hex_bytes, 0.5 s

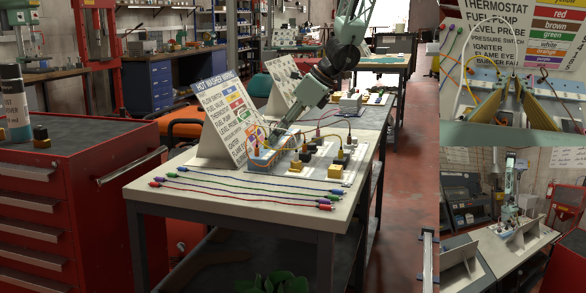R 171 378 1401, -55 80 24, 41 1 91, 13. Base. Camera 1315, -1 28 96, 100 3 0

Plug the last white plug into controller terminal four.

80A8038048007F9809DA7800800800
